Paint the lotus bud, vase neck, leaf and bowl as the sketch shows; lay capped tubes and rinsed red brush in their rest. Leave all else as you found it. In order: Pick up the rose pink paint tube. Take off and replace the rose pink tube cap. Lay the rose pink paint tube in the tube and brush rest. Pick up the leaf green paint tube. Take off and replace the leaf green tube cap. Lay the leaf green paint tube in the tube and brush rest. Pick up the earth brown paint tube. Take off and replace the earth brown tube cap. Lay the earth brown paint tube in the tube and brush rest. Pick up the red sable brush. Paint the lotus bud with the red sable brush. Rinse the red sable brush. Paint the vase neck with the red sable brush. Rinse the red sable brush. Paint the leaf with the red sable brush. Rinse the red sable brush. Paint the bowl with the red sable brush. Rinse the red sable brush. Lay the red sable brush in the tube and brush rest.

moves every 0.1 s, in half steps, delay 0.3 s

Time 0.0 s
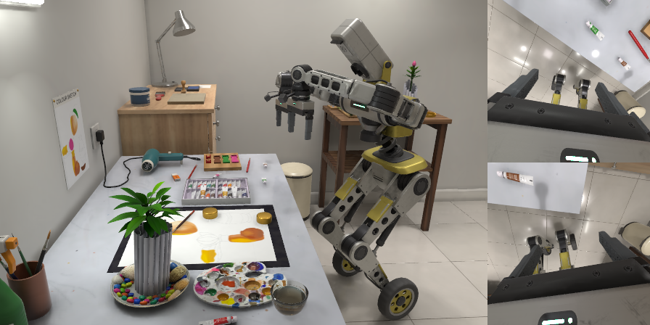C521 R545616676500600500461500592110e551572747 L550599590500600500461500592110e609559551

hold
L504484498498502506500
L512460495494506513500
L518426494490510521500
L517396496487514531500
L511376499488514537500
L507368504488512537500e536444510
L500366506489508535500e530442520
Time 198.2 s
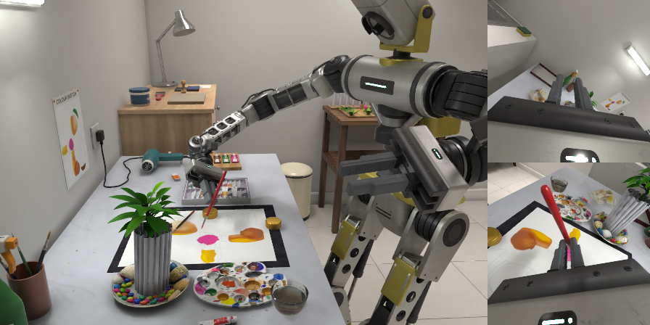C521 R478622495526548416427453450008e516572585 L534551365402510486483453586022e659545387

R542480410504488498500
R553482396503488497500
R558486394501488498500
R563488397500486500500
R568488400500486500500
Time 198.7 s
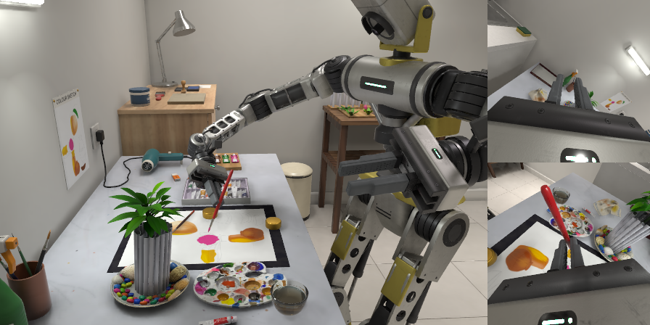C521 R487616476534549420430456443008e511572575 L534551365402510486483453586022e659545387

R571486403500488500500
R574486406499488502500
R577486408499488502500
R580486411499488502500
R582486415497488500500
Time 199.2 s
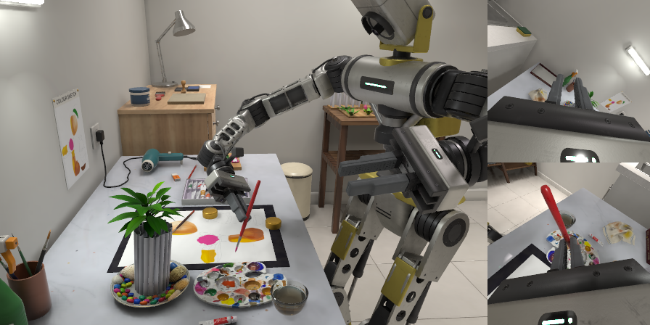C521 R506612448544549425438456435008e508573555 L534551365402510486483453586022e659545387

R578488422496490502500
R562494442497492503500
R541502464499496502500
R520504485
R505502497
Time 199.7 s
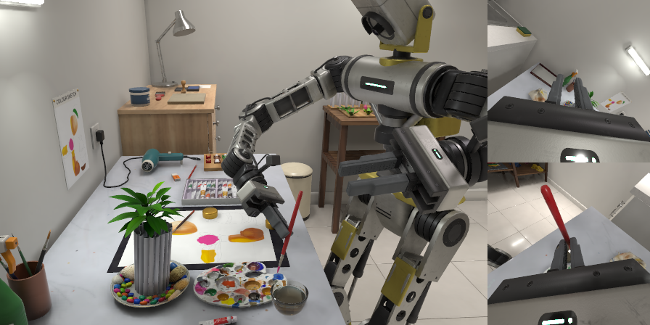C521 R528609425551549429447453430008e510573536 L534551365402510486483453586022e659545387

hold
hold
R497522503
R494542508
R494550508
R495548506
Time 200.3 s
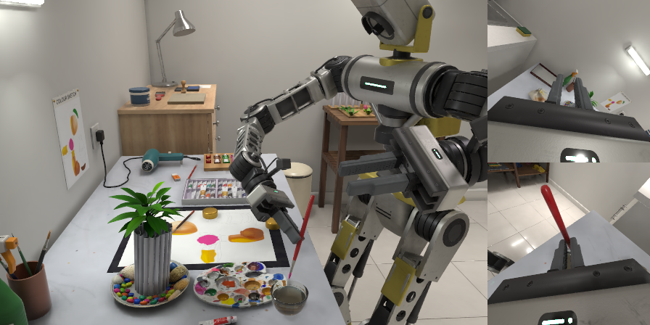C521 R530612424551548429447453430008e511574534 L534551365402510486483453586022e659545387

R497538503
R500528500
R500524500
R497520500
R488512495
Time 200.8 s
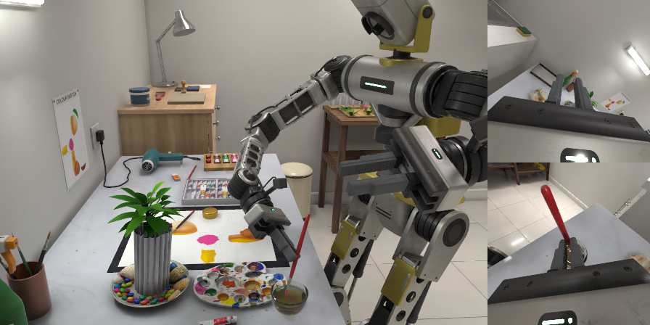C521 R529623426551548429447453430008e515580533 L534551365402510486483453586022e659545387

R486504491
R502500488
R521500491
R523500507
R515500523
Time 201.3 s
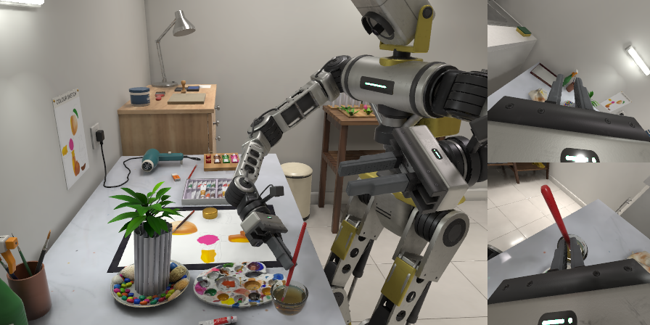C521 R527626424551548429447453430008e516581531 L534551365402510486483453586022e659545387

R492500525
R477500515500498500500
R477500493
R487500476
R506500474
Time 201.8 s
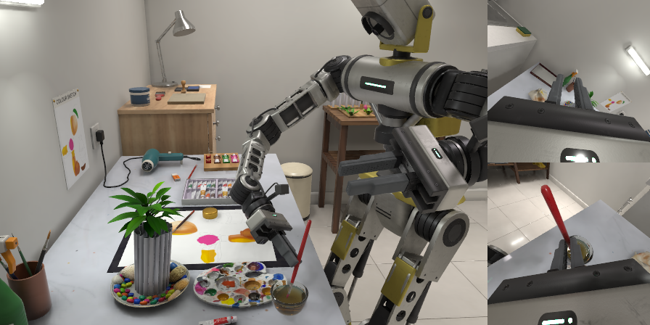C521 R528626428551548429447453429008e515581535 L534551365401510486483453586022e659545387

R523500485
R523500507
R513500524
R494500526
R477500515
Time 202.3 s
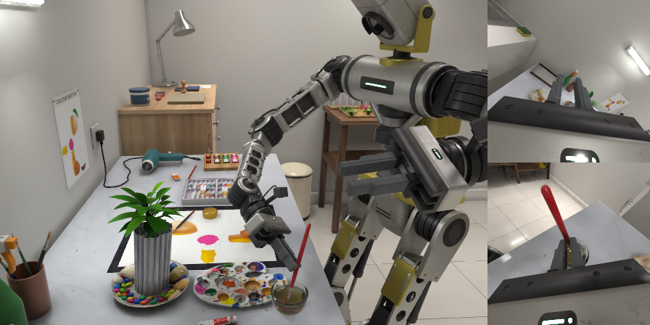C521 R530626424551549429447453429008e516581531 L534551365402510486483453586022e659545387

R477500493
R487500476
R508500475
R523500485
R523500507
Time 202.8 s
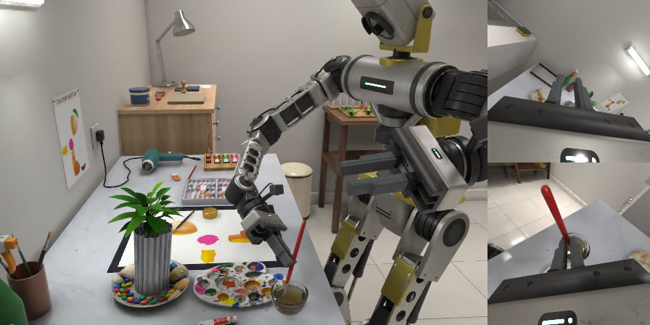C521 R526626425552548429447453429008e516581531 L534551365402510486483453586022e659545387

R515500523
R492500525
R477500515
R477500493
R487500476
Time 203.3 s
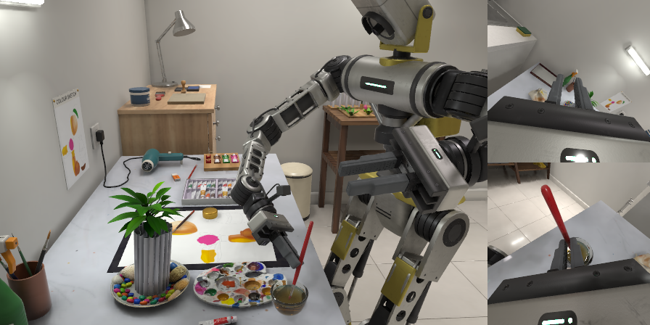C521 R530626427551548429447453429008e515581534 L534551365401510486483453586022e659545387

R507498477
R522500487
R523500507
R515500523
R493500523
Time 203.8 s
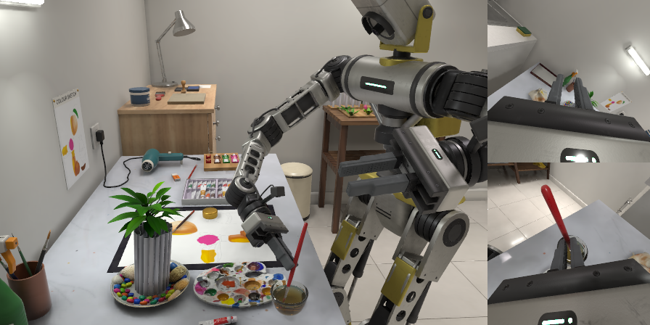C521 R529626424552549429447453429008e516581530 L534551365402510486483453586022e659545387

R480500515
R486500498
R500496484
R506476487
R501458496
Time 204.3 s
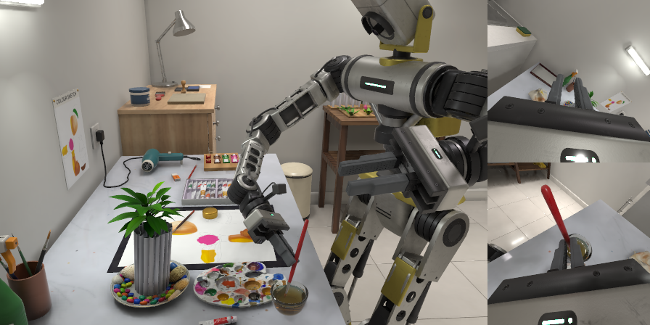C521 R528626427552548429447453429008e515581534 L534551365402510486483453586022e659545387

R500450500
R502456501
R500472500
hold
hold
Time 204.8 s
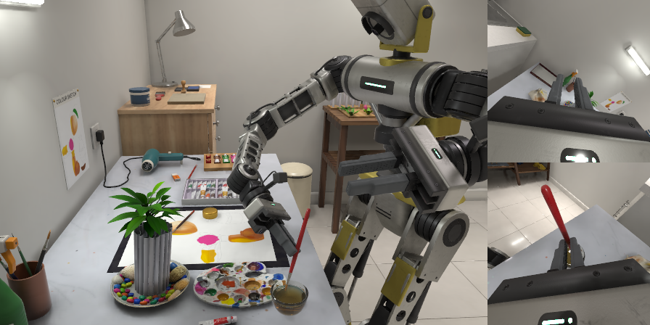C521 R528616426551549429447453429008e512576534 L534551365401510486483453586022e659545387

hold
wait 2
R493494515500506500500
R484492531500512500500
R473502545500522500500
R470516548500530500500
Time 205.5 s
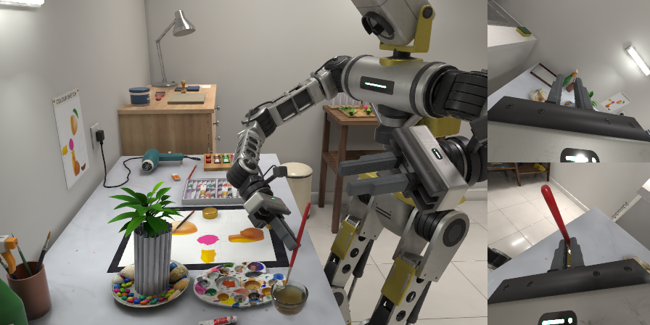C521 R528615426551548429447453430008e511575536 L534551365402510486483453586022e659545387

R479524532498528499500
R491524508498520499500
R498516499
R500506500500502500500
hold
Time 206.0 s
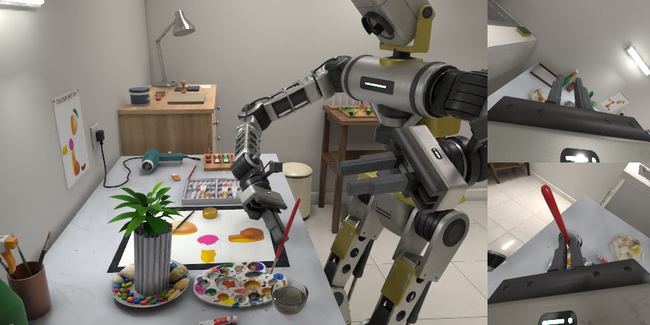C521 R522618436534548419432453443008e509575550 L534551365401510486483453586022e659545387

hold
R498522499
R497546497
R498548499
R499536502
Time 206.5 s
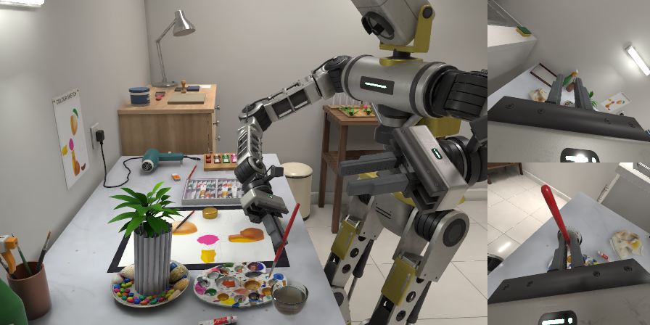C521 R522621436532548418431453445008e510576550 L534551365402510486483453586022e659545387

R499518502
R498506499
hold
R503500500
hold
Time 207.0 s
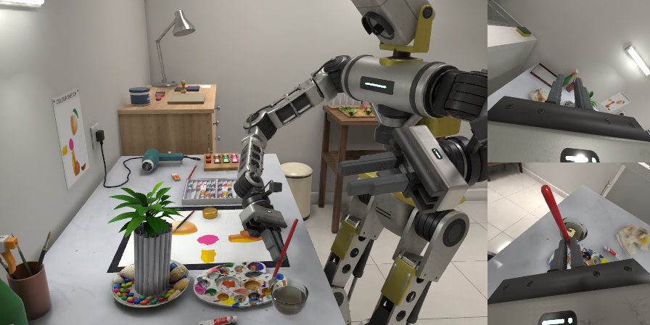C521 R521629435532548418431453445008e513582549 L534551365402510486483453586022e659545387

R502500501
R500500503
R497500503
R497500500
R500496497
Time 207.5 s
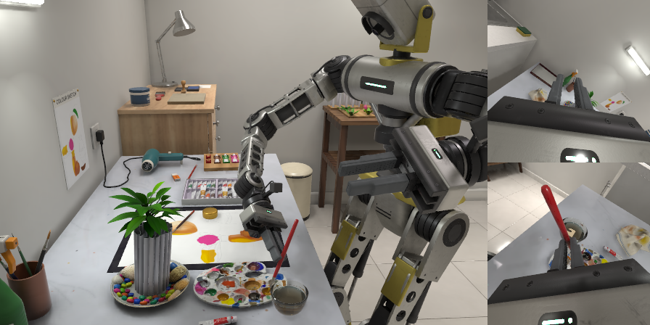C521 R522629436532548418431453445008e513582549 L534551365402510486483453586022e659545387

R503478497
R499462502
R490460512500502500500
R478466526500506500500
R461470553498510499500
